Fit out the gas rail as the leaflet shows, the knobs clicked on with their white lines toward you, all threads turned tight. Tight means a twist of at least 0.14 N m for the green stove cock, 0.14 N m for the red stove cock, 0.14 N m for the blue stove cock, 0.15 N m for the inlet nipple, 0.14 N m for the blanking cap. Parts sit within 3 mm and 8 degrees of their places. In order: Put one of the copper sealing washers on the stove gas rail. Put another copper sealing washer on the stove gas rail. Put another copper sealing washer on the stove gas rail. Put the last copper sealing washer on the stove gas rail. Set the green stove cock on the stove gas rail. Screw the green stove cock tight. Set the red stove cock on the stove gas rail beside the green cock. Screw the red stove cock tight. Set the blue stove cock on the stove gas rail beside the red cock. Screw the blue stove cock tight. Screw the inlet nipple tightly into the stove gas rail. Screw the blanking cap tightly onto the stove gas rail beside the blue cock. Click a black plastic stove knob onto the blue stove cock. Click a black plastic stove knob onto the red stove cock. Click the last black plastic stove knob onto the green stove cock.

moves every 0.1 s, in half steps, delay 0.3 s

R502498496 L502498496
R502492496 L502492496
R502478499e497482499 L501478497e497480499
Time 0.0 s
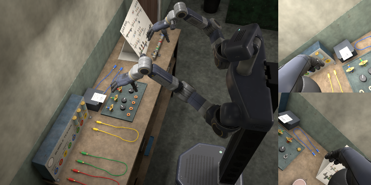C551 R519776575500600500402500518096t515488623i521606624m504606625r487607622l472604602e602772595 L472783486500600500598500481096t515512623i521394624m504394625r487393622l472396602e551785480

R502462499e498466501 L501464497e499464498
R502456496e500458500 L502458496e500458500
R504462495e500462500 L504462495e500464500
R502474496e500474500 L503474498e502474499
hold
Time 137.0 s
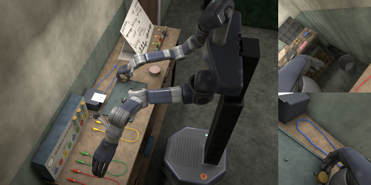C551 R462852562500600500404500529029t515525624i524570625m506570625r490540566l479539559e556818590 L454773378500600501558499581096t515512623i521394624m504394625r487393622l472396602e491766456

Ri500496500m500495500
Rt500504500i500495500m500495500
Rt500499500i500495500m501500500
Ri500497500
Rt501509498i499498499m500495498r500500499
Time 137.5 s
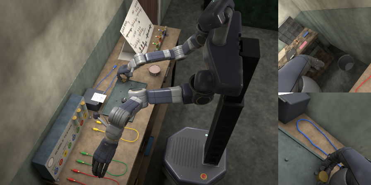C551 R462852562500600500404500529020t515529625i524564625m506564626r490540566l479539559e556818590 L454773378500600501558499581096t515512623i521394624m504394625r487393622l472396602e491766456

Rt502517495i499496498m499491497r500500497l500500497
R501496502t501512497i499497499m499494498l501500497
R501484502t501512497i499496499m500494498r500500497
R505468504t501513496i499494498m500492497r500500497l501501497
R516452523t501515496i499493498e498490520
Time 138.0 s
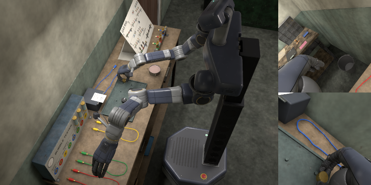C551 R462852562500600500404500529017t515530624i523562625m506563626r490540564l479539558e556818590 L454773378500600501558499581096t515512623i521394624m504394625r487393622l472396602e491766456

R528442546t501516495m499491496r500500497l500500498
R544446572500498500500t501518495i499492498m499490496r500500497l500500498
R555454590500496500500t501519493i499491497m500489495l500500498
R560462602500494500500t501520493r500501498l500501498
R561466603501494497500e558500526
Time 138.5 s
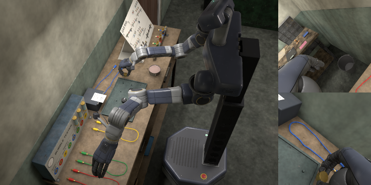C551 R467840572500600500404500529016t515531624i523561625m506563626r490540559l479539554e560818595 L454773377500600501558499581096t515512623i521394624m504394625r487393622l472396602e491766456

R562472601501494497500r499501498l500501499e555496525
R560476602500494500500e552498520
R560478602500494500500e548498517
R563478602500494500500r500502499l500501499e544494518
R563480602500494500500e540490520
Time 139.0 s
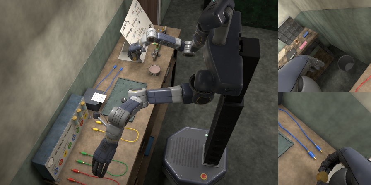C551 R482832597500600500403500524015t515531624i524561625m507563626r490541557l479541552e573819600 L454773378500600501558499581096t515512623i521394624m504394625r487393622l472396602e491766456

R561482603500494500500e535484523
R561484603501494497500
R563486602501494497500
R563488602500492500500
R563488602500492500500
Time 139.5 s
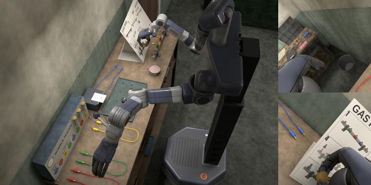C551 R498827626500600500402500518015t515531624i524561625m507563626r490543556l478542550e586817605 L454773378500600501558499581096t515512623i521394624m504394625r487393622l472396602e491766456

R563490602500494500500e523466533
R563492602502494499500e521462534
R563494602503494501500e515462536
R560496602501494502500e509458537
R561498603500496500500
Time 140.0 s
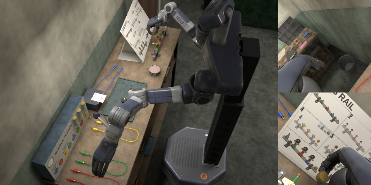C551 R515824655500600500401500512015t515531624i524561625m507563626r490543556l478542550e593810612 L454773378500600501558499581096t515512623i521394624m504394625r487393622l472396602e491766456

R563502602502496499500
R561510599502496499500
R556520592500496500500
R541534564
R523540533
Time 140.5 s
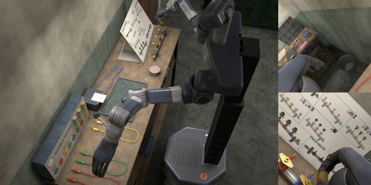C551 R533824686500600500400500506015t515531624i524561625m507563626r490543556l478542550e595795624 L454773378500600501558499581096t515512623i521394624m504394625r487393622l472396602e491766456

R511528510
hold
R502498496502500499500t502517495i499493498
Rt501514496i499495498m499491496
hold
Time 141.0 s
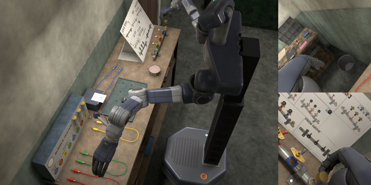C551 R538832696500600499400500505015t515531624i524561625m507563626r490543556l478542550e591789627 L454773378500600500558500581096t515512623i521394624m504394625r487393622l472396602e491766456

hold
R501498497
hold
hold
R503512493502500503500
R503526493505500504500
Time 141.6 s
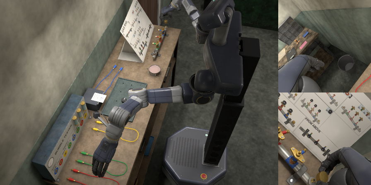C551 R538832696500600500400500505016t515531624i524561625m506562625r490543556l478542550e591789627 L454773378500600500558500581096t515512623i521394624m504394625r487393622l472396602e491766456

R504532495
R501528497
R501526497
R501522497
hold
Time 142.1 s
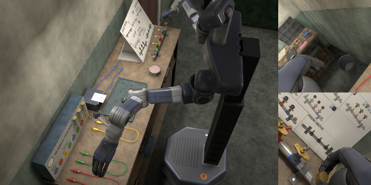C551 R539838695499600502400499505016t515531624i524561625m506562625r490543556l478542550e592793625 L455773378500600500558500581096t515512623i521394624m504394625r487393622l472396602e491766456

R502502496
Rt502517495i499494498
Rt502519494i499493498m499490496
R501502497500506500500t502521493i499492497m499489495
R501504497500536500500e526532477
R501502497500570500500e526564451
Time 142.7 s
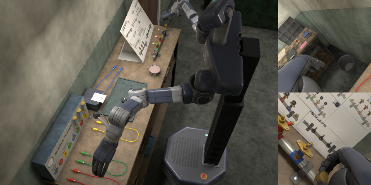C551 R539841695499600502400498505016t515531624i524561625m506562625r490543556l478542550e591794625 L454773378500600500558499581096t515512623i521394624m504394625r487393622l472396602e491766456

R500502496498590501500i498493498e498582436
R501502497498600501500e469578434
R502500499498580501500t502510497i499496499m500494498
R502496499498540501500t500499500i501499500m500499500
R500496504497510499500t500498500i501501500m500501500
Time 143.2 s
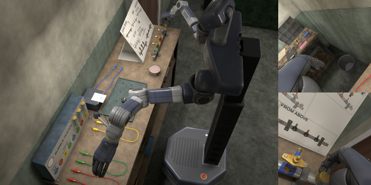C551 R538841695500600502417499556015t513531624i524560625m506563625r490543556l478542550e594806616 L455773378500600500558500581096t515512623i521394624m504394625r487393622l472396602e491766456

R493496511t501497500i500502500m500502500
R482496509t501497500i500504500m500504500
R466498498i500504500m500504500
R472498477
R504498453t501506499
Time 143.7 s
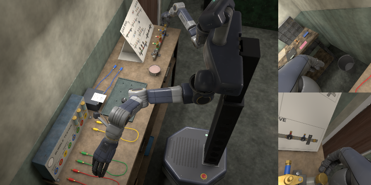C551 R537841697500600500435500576027t513522625i524563625m506566625r490543556l478542550e590810612 L455773378500600501558500581096t515512623i521394624m504394625r487393622l472396602e491766456

R533500461t500502499i500501500r500499502l500499501
R543498502t501500500i500502500r500497503l501498505
R547498530r500498506l501498505
R557500540
R534500540m499492498
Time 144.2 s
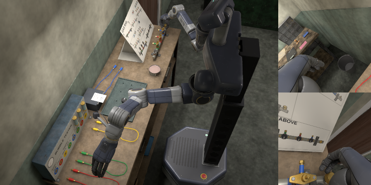C551 R537841691500600501434499575029t514525624i524566625m507573626r490542557l478540552e591814608 L454773378500600501558499581096t515512623i521394624m504394625r487393622l472396602e491766456

R493500546r500500502l500500502
R463498525i498494499m500499500
R464496487i499499500m501501500r500500502l500500502
R467498469i500501500r500500502
R459498471
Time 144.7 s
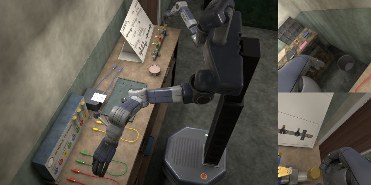C551 R540841701500600500435500576027t515525624i524568625m506567625r490541563l478539557e590808614 L455772378500600500558500581096t515512623i521394624m504394625r487393622l472396602e491766456

R470498467t505505500
R503498451t505507499
R533500461t502503499r500500501l501500501e524524471
R543498502t499500500
R548498532498500501500t499499500
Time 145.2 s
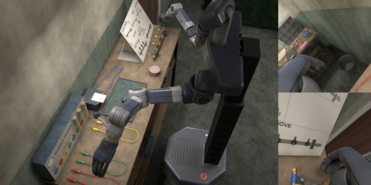C551 R534841691501600501434500576028t515525624i524568625m507569625r490541565l478539558e589814609 L454773378500600500558499581096t515512623i521394624m504394625r487393622l472396602e491766456

R557500543
R535502542m498492498
R492500545i498494500
R462496526i498495500m500499500
R462496488i499499500m500501500
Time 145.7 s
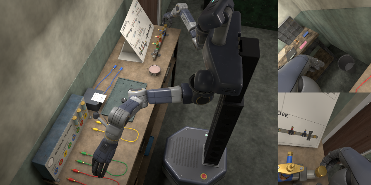C551 R543842696500600500434500575032t515525624i525575626m507570625r490541566l479539559e592812610 L454773378500600501558499581096t515512623i521394624m504394625r487393622l472396602e491766456

R468498468
R460498468i501501500
R470498467t506505500
R503498451t505507500
R533500461t501503500
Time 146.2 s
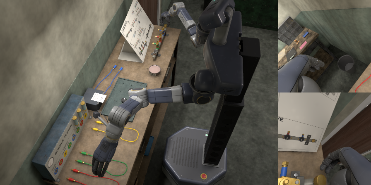C551 R535842696500600500435500576034t512519624i523568625m506569625r490541566l479539559e588810612 L455773378500600500558500581096t515512623i521394624m504394625r487393622l472396602e491766456

R544498503t499500500
R548498532e518486517
R556500541
R534502540m499492499
R492500545i498493499
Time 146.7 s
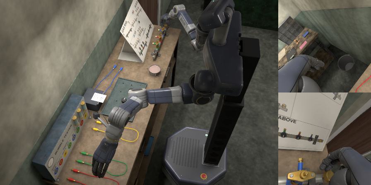C551 R538841691500600500434499575031t516526624i524569625m507575626r490541566l479539559e590815607 L454773377500600501558499581096t515512623i521394624m504394625r487393622l472396602e491766456

R462498526m500499500
R463498490i499499500
R468498468m500501500
R460498468
R469498465t506504500
